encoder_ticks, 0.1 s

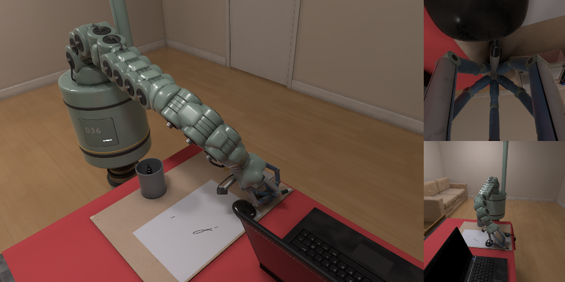R joints -42 34 1 -2 34 27 -118, 423 598 776, -26 49 -83, -84 32 45, 13, tips 0 -17 191, 13 -4 190, 6 8 188, -6 8 189, -10 -3 189. Torso joints 101. Camera 1111 468 1452, -82 -5 -57, -2 100 -4
1573,2431,2057,2026,2431,2353,711,13,0,-17,191,13,-4,190,6,8,188,-6,8,189,-10,-3,189,101

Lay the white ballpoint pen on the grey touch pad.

1569,2435,2058,2017,2430,2359,725,0,0,-12,189,10,-3,188,6,8,188,-5,7,188,-10,-3,189,101
